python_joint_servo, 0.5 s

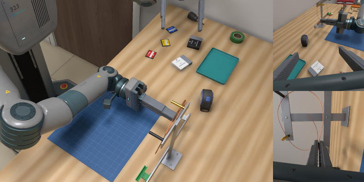R joints 89 20 -110 111 -6 -91 28, 763 -37 98, 100 1 -5, -5 15 -99, 5. L joints 43 46 -3 112 92 -89 166, 615 285 172, 44 -72 -53, -84 -54 5, 128. Torso joints 583. Camera 915 -506 830, -32 53 -79, 83 55 3
right.servo_j([1.550, 0.349, -1.927, 1.934, -0.103, -1.593, 0.490])
right.gripper.move(0.005)
left.servo_j([0.753, 0.809, -0.049, 1.947, 1.611, -1.549, 2.895])
left.gripper.move(0.128)
torso.move(0.583)

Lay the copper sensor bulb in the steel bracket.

right.servo_j([1.584, 0.337, -1.987, 1.910, -0.045, -1.560, 0.399])
right.gripper.move(0.000)
left.servo_j([0.756, 0.809, -0.050, 1.947, 1.612, -1.550, 2.897])
torso.move(0.582)
